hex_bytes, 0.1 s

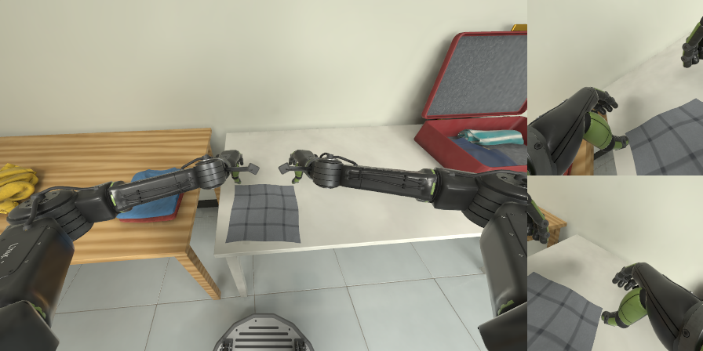R 106 473 476, -17 94 29, -1 -30 95, 59, tips 15 10 124, 21 84 126, 4 84 125, -13 84 122, -27 87 109. L -88 472 474, 14 94 30, 1 30 -95, 59, tips 15 -10 125, 21 -84 126, 4 -84 126, -12 -84 122, -28 -86 109. Base. Head 0 46. Camera 625, 0 72 69, 100 0 0

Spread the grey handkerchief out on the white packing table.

7F877E86385C7DE8334AC7FF7E68008008258008008258008008198008068287F37D687F8577947F68094BC7FF8168008007E28008007E28008007ED8008027E47F3800800800800800
